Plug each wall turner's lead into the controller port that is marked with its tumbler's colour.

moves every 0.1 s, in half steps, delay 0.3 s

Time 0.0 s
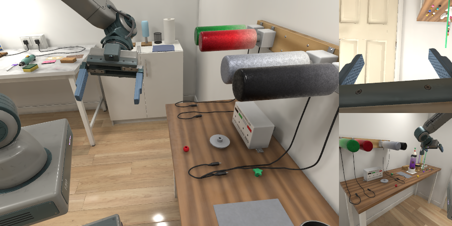C534 R467553341498543410599514504110e411472356

hold
R500502500502500500500
R504512502508504496500
R510530508516508489500
R519550515527514483500
R527564523537520476500
R535576530547530468500
R550582542554538462500
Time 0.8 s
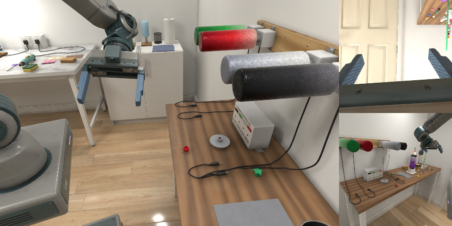C534 R469558342497550413600508501110e412472357

R564580553560546455500e530506491
R579572559564552451500e531506487
R595560560566558447500e531506485
R611542557566564445500e531508487
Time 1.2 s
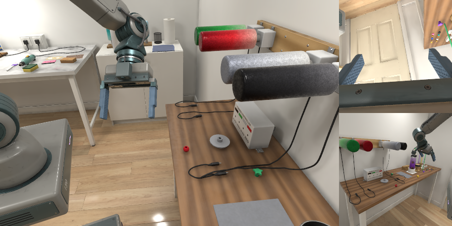C534 R477574349496577437596487477110e418474357

R622522547562566445500e529508485
R625504530558566449500e527508483
R621490515554562452500e525508481
R612480501548556456500
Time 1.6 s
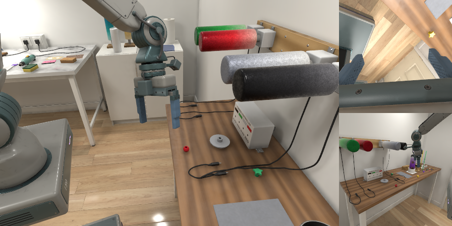C534 R498585360511596476567475430110e425475354

R594476490538546464500
R573476487531536473500
R550482488521526479500
R526490493511514487500
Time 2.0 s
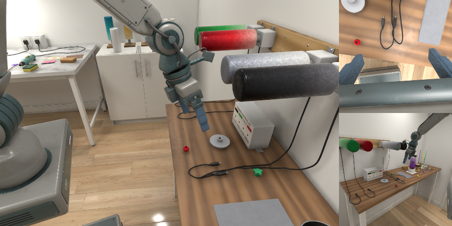C534 R523584362538592499523490403110e430477351

R508496498
hold
R500500500
hold
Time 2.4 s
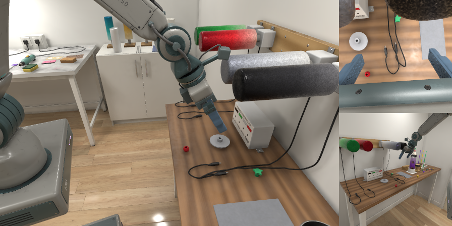C534 R532580360550587504507500400110e431477350

R500502500
R500508500e500508498
R500520500e500520498
R500532500e500534498
R500542500e500542500
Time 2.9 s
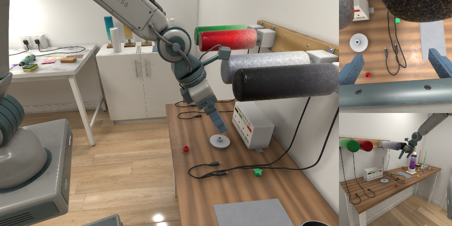C534 R532581360550586504507500400110e431478349

R500552500e504546502
R500554500e506546502
R500548500e502544500
R500542500e500544500
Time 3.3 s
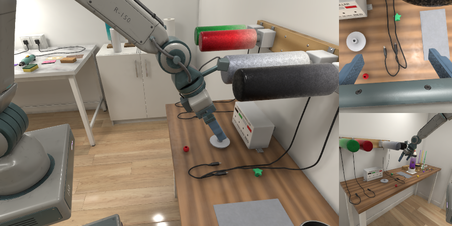C534 R532590360550587504507500400110e431486349

R498542500e498542500
R500542500e500542500
R500540500e500542500
R500540500e500542500
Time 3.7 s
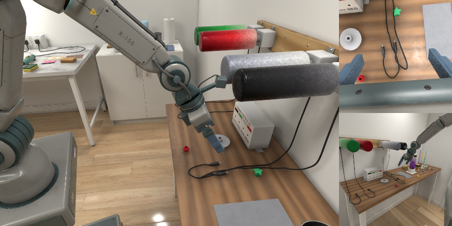C534 R532600360550587504507500400110e432495349

R500542500e500542500
R500542500e500542500
R500540500e500542500
R500538500e498542500
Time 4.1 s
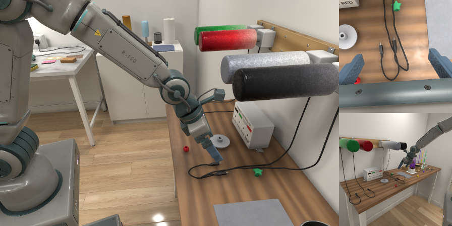C534 R532609360550587504507500400110e432504349

R500540500e500542500
R500542500e500542500
R500542500e500542500
R500536500e496542500
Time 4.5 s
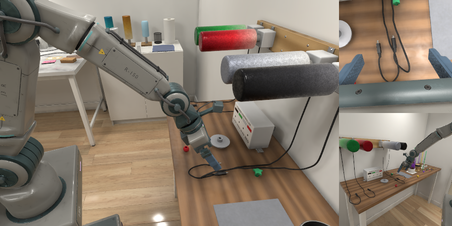C534 R532617360550587504507500400110e432513349

R500526500e492536498
R500514500e494522498
R500504500e500506500
Re502498500
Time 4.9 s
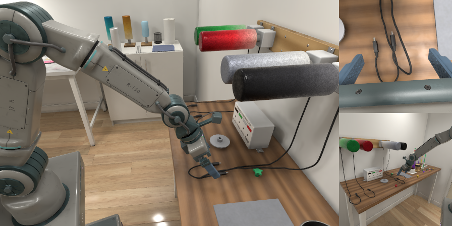C534 R532625360550587504507500400110e431522349

hold
hold
R502502500500500500483
R520502501500498500500
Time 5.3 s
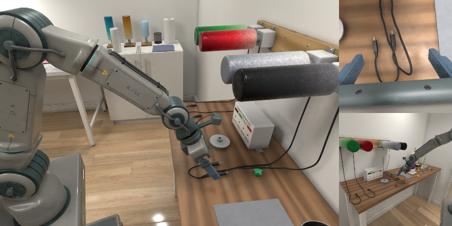C534 R532625360550587504507500400110e431522349

R544502504500496500469
R566502505500496500500
R578502509500494500471
R582504508500494500500
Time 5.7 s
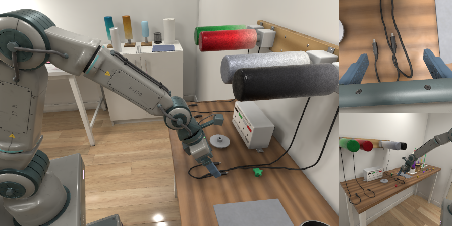C534 R536625360550587504508500400065e434524349

R582506506500494500486
R570518509
R556532505500496498500
R540540504
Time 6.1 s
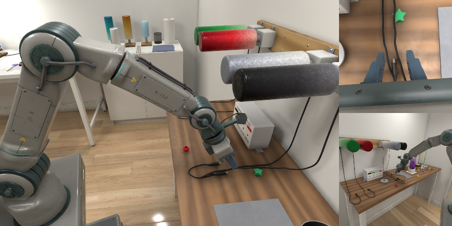C534 R553626361549587506512500401022e447531348

R530538503
R520532505
R514524503500500500497
R506512502
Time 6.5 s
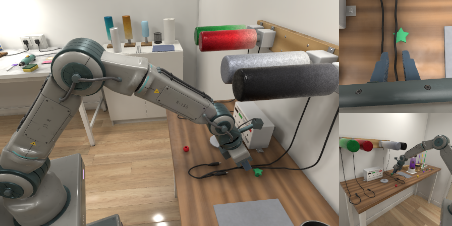C534 R562634362549587507514500401022e457539349

R502504500
hold
hold
hold
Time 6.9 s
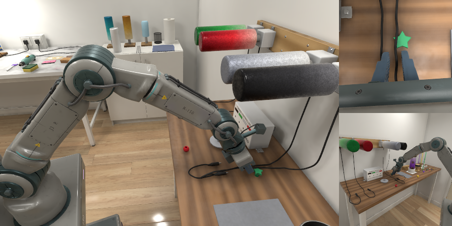C534 R564637362549587507514500401019e459541349

hold
R500500498
R500500496500500500481
hold
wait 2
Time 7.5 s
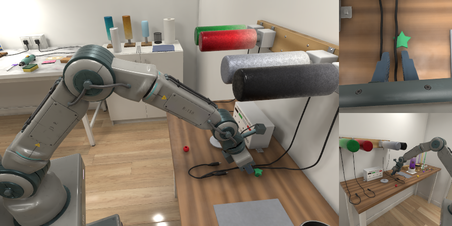C534 R564637362549587507514500401018e459541349

R500498500
R500482500500500496500
R498464498502500492500
R493454486502502492500
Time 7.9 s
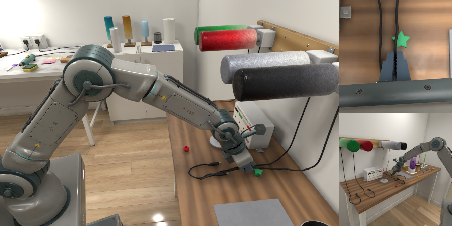C534 R564637362549587507514500401003e459541349

R493458470502502492500
R488476452500502496500
R483498435500504500500
R481520433500506504500
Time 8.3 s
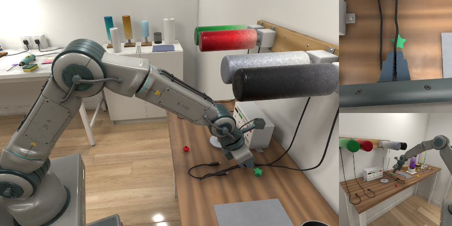C534 R563629359554584507513500401003e454536347

R483534443500506506500
R488546466498506508500
R493554482498506508500
R496548494
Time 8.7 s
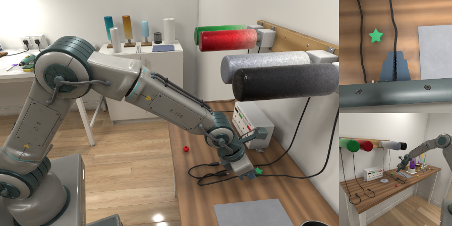C534 R559631346553585506510500400003e453535340

R498534498500502502500
R498518500
hold
hold
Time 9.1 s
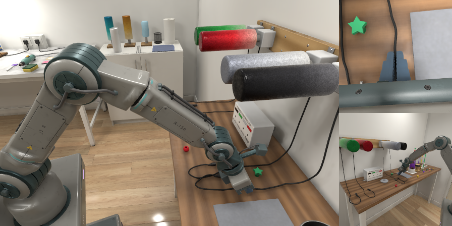C534 R558641344550586504507500400003e457538341

hold
hold
hold
hold
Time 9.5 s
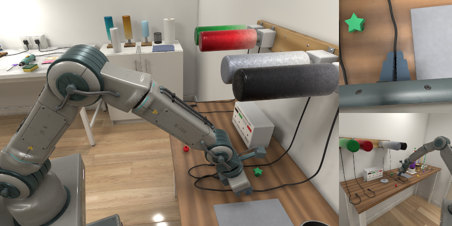C534 R558642344550587504507500400003e457539341

hold
hold
hold
R500500500500500500525
